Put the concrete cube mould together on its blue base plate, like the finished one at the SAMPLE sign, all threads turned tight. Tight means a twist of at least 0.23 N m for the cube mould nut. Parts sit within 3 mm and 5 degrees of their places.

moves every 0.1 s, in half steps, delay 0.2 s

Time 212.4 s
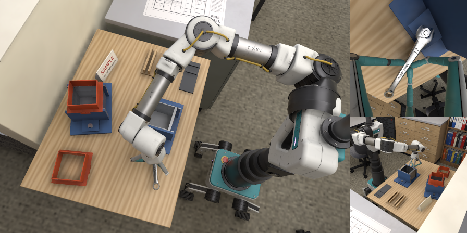C568 R503744294508600498599492509013t500483666i507509664m493508664e534642372

R488498498502520501500
R486498497502520501500
R485498499500520500500
R485496499500520500500
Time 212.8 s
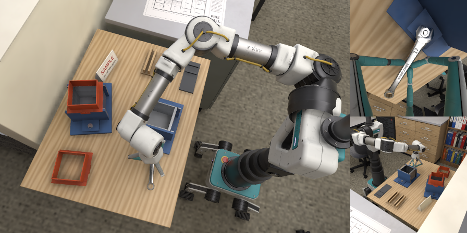C568 R501744294507600497600493499013t500483666i507509664m493508664e534642371

R487498500500520500500
R487498500500520500500
R487498500500520500500
R487498500500520500500
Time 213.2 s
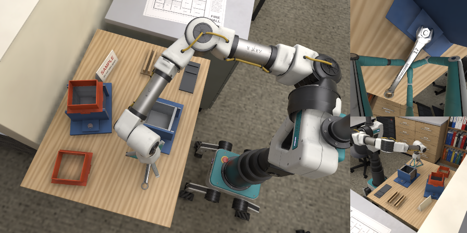C568 R498744294507600496599493487013t500483666i507509664m493508664e534643371

R487498502500520500500
R487498502500520500500
R487496502499520502500
R487496502499520502500
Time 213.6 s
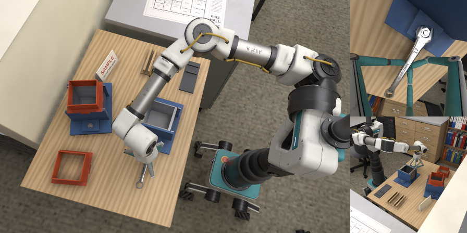C568 R496744294507600496597493476013t500483666i507509664m493508664e533643370

R486496503500520500500
R486498503500520500500
R486498503500520500500
R486498503500520500500
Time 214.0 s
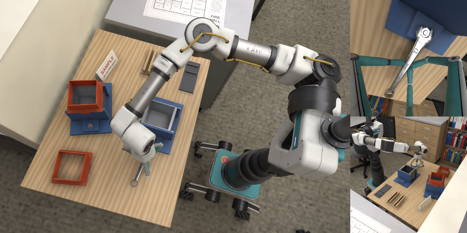C568 R494744294505600495593493464013t500483666i507509664m493508664e533643371

R488498504500520500500
R488498504500520500500
R488498504500520500500
R487496506500520500500
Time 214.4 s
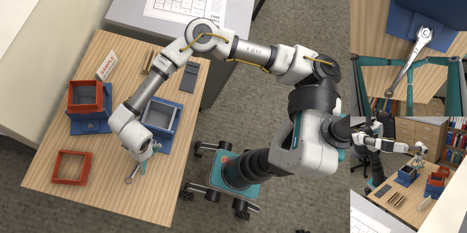C568 R491744295505600494588493452013t500483666i507509664m493508664e533643371

R487496506500520500500
R487498506500520500500
R489498507500520500500
R488498509502520501500
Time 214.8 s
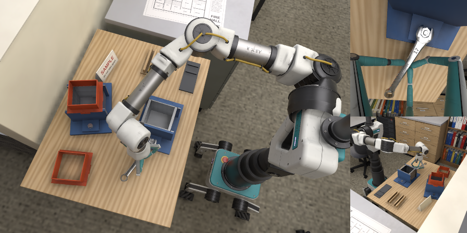C568 R489744296504600493582493444013t500483666i507509664m493508664e534643371

R488498509502520501500e502492501
R488496509500520500500
R488496509500520500500
R488496510500520500500
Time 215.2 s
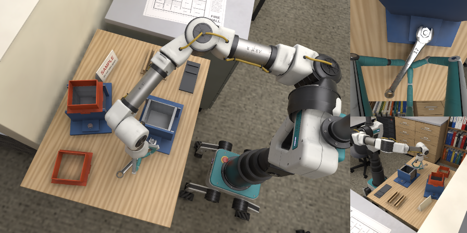C568 R487744298503600493574493433013t500483666i507509664m493509664e534642371

R488498510500520500500
R488498510500520500500
R490498511500520500500
R489496513500520500500
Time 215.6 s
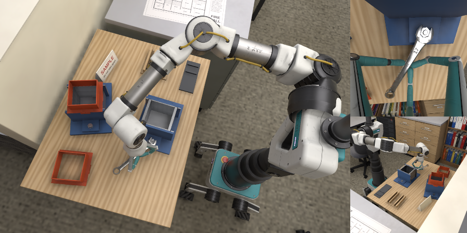C568 R485744299503600493567493426013t500484666i507509665m494509664e534642371

R489496513500520500500
R489496513500520500500
R489498513500520500500
R491498514500520500500
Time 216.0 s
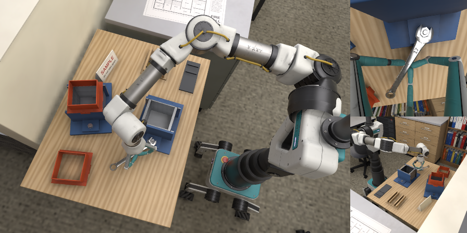C568 R483744300502600492558493419013t500484666i507509665m494509664e534642372

R503498497500498500500
hold
hold
R504496495
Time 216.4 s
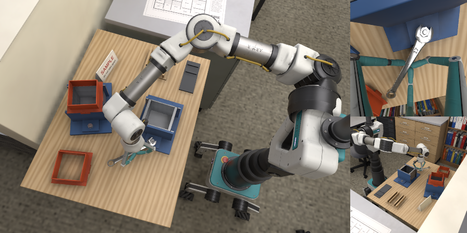C568 R482744302501600492550493414013t500484666i507510665m494510664e534641373

hold
hold
R500496500500508500500
R496496505500514500500
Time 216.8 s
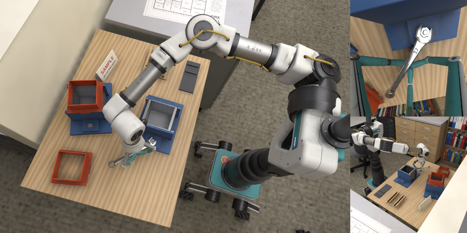C568 R483744301502600492554493416013t500484666i507509665m494509664e534642373

R495498507500516500500
R495498507502514501500
R495498507502510501500
hold
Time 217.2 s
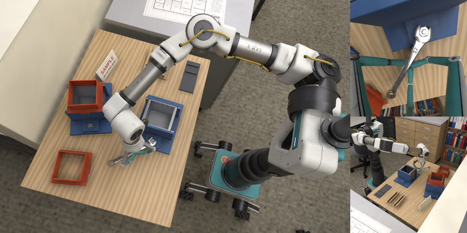C568 R482744302501600492548492413013t500484666i507509665m494509664e534641373

hold
hold
R503498497499490502500
R507498492499480502500
R508496490
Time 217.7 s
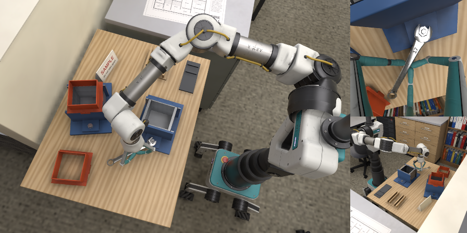C568 R482744302501600493545493411013t500484666i508509665m494510664e534641373

R504496489500488500500
R498496489
R493496485
R487494483
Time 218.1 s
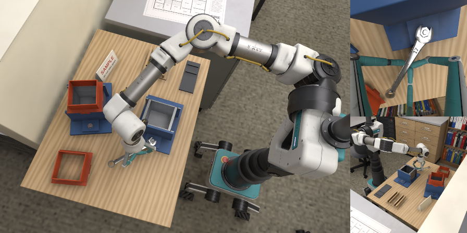C568 R483744301501600492553493415013t500484666i507509665m494509664e534641373

R484490479
R486484480
R488476481
R493456489
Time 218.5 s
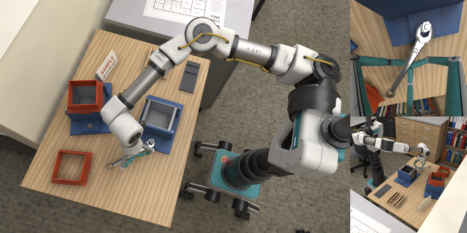C568 R481744299501600492554493416013t500484666i507509665m494509664e533642370

R496434494
R499402497
R502380501500498500500
R499366515502486501500
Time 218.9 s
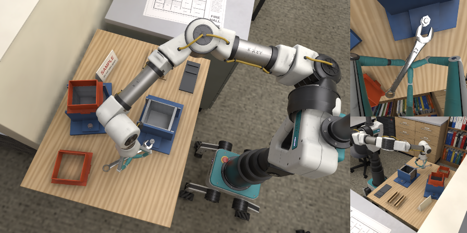C568 R479738297501600492554493416013t500484666i507509665m494509664e533639368

R497370533506470502500
R490400569508458503500
R485436601508452503500
R481482625508452501500
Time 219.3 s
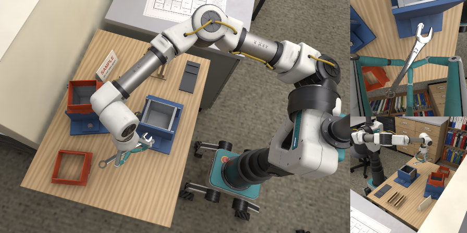C568 R478717299501600493559494420013t500484666i507509665m494509664e536629371

R478514632508452501500
R482546627508452501500
R483566619508452501500e515534554
R485586605508450501500
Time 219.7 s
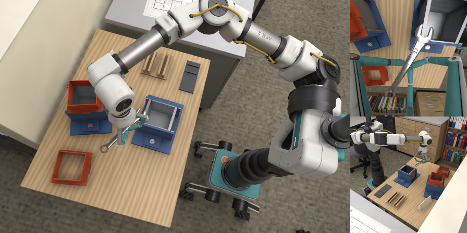C568 R475711318501600498579498439013t500484666i507509665m494509664e539626381

R486602586508452501500
R492616557508462501500
R496624528506476500500
R502616507504488501500
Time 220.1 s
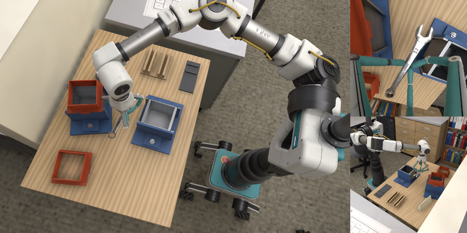C568 R472724337501600502593500464013t500484666i507509665m494509664e541633389

R503602499
R501578496
R501560498i496493496m503494497
R501534498t500506497i500495498m499496499
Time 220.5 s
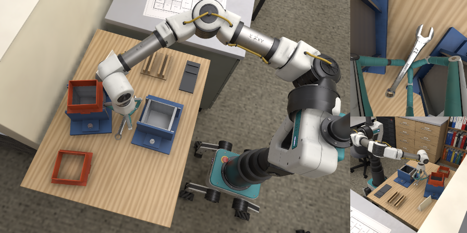C568 R472745341500600504597501475013t500483666i507509665m494509664e540644389

Rt500499500i506499501m493500502
Rt500495501i511502503m488502503
Rt500495502i512502503m488502504
Rt500495502i510502503m490502503
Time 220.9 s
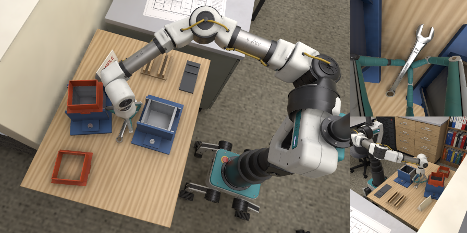C568 R471753341500600504597501474015t500483666i508509665m493509664e539649388

Ri504501501m494501502
Ri501500500m495501502
Ri498500500
Rt500497502
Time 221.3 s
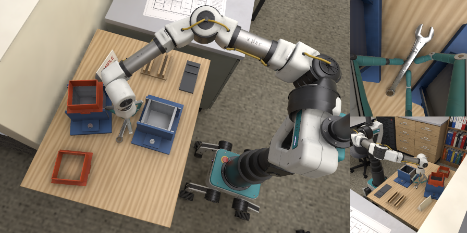C568 R472752341500600504597502475032t500479667i521511668m481511667e539648388

Ri499500500
hold
Rm498501502
R503486499
R503456499m499501502
R501418498
R501382498t500502499m502500499
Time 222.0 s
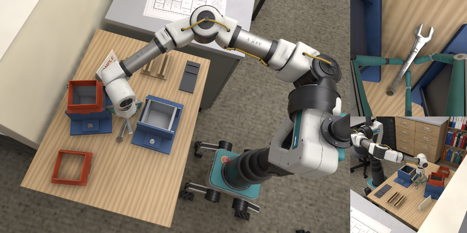C568 R472752341499600504597502475033t500477668i519511668m479511668e539648388

R497368490499494504500
R487366478497488514500m502499499e519426513
R477374464496480524500
R466384454494476530500
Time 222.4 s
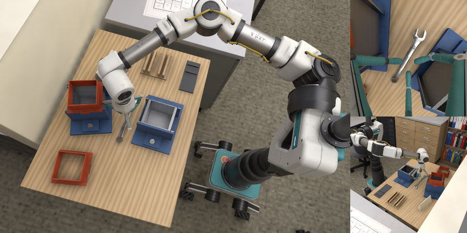C568 R471736341499600504597502475033t500477668i519511668m480512668e541639390

R463406449495478530500
R461434450496480524500
R470458459498486518500
hold
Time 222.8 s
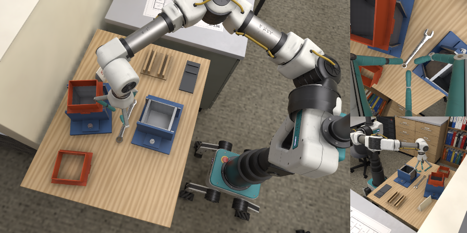C568 R465716335484599500598516487032t500478668i519511668m481511668e544628392

hold
hold
R501498498
hold
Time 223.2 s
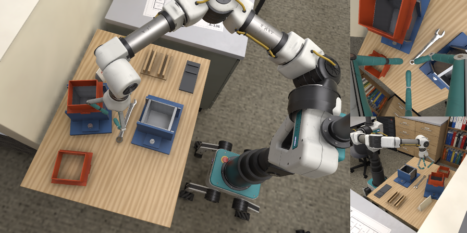C568 R461711330476597498597524493032t500478668i519511668m481511668e544626390

hold
Rt500491510i507504510m493504510
Rt500468526i526515526m474515526
Rt500443530i549528530m451528530
Rt500444519i554531519m447531519
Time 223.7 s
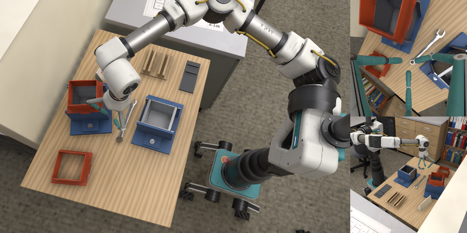C568 R461711330476597498597524492042t500472675i523514674m476513674e544626390

Rt500466506
Rt500483499i516509499m485509499
Rt500493499
Ri501500500
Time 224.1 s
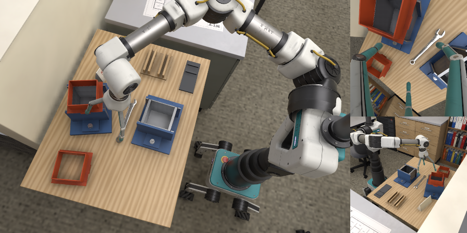C568 R461711330476597498597524492173t500410700i582547700m419547700e544626390

R503496499499500502500
R504492501498500510500
R505484508497500520500t500504500i497498500m503498500
R508478518497500531500t500509500i492496500m508495500
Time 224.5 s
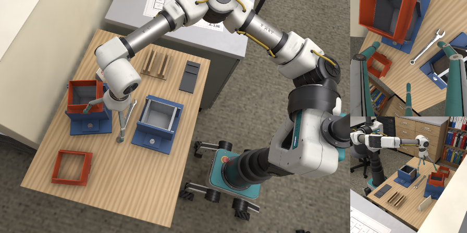C568 R461711330475597497596525492175t500404699i584548699m417548699e544626391

R511472534500500536500t500513500i489494500m511494500
R513464558501502532500t500512500i490494500m510494500
R511454581505502523500t500505501i494497501m506497501e561470567
R509456594497500509500t500517502i479488503m521488503
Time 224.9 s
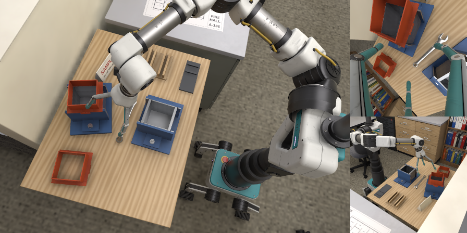C568 R461708334459591497591541492156t500416699i574542700m427542699e549623398

R506466596489498500500t500502500i497499500m503498500
R504482578482496498500t500511500i487492501m513492501
R502492554481496500500t500492499i510506498m489506498
R503496527487496502500
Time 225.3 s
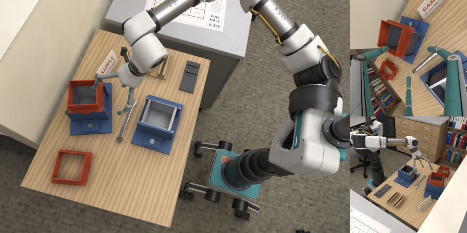C568 R462701349453588494588546491130t500426701i561535701m440535701e560620410

Rt500492499
Rm497502499
hold
hold
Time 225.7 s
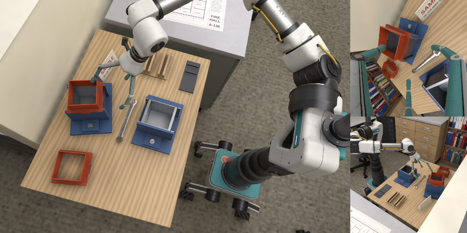C568 R462700354453587487588546489146t500421700i568540700m431539700e566625418

hold
B500503500
B502511500
B504523500
B506535500
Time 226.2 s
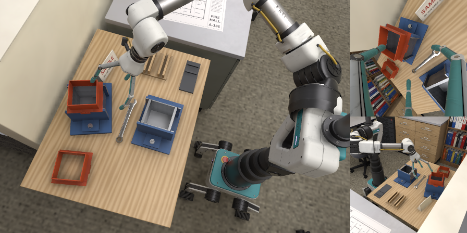C568 R462700354453587486588546489146t500420699i569540700m431539699e565625417

B507546500
B509556500
B510562500
B511566500
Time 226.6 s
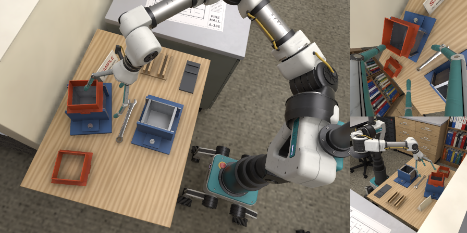C568 R456700343453587486588546489146t500421699i569540700m431539699e558625405

B511567500
B511567500
B511564500
B510559500
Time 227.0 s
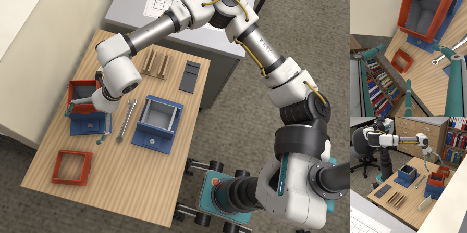C568 R443700318453587487588546489146t500420699i569540700m431539699e546625381

B508552500
B507542500
B505531500
B503519501
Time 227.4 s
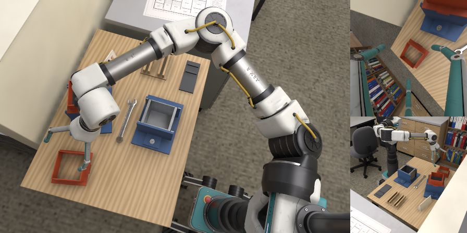C568 R432700296453587487588546489146t500420699i569540700m431539699e536625360

hold
hold
hold
hold
